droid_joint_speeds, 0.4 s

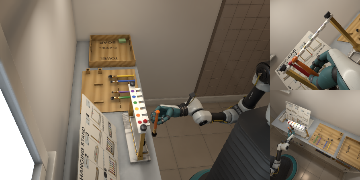R joints -5 6 119 -2 -25 96, 521 -236 181, 80 59 -6, 60 -80 0, 10, tips 15 34 124, 23 59 125, 6 58 125, -10 43 56, -22 42 51. Torso joints 345. Base. Camera 888 375 1016, -28 -68 -68, -94 33 6

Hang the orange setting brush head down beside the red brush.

[0.23, 0.03, -0.21, 0.06, -0.04, -0.10, 1.00, 0.000, 0.000, 0.000, 0.000, 0.000, 0.000, 0.000, 0.000, 0.000, 0.000, 0.000, 0.000, 0.000, 0.000, 0.000, 0.000, 0.000, 0.000, 0.000]
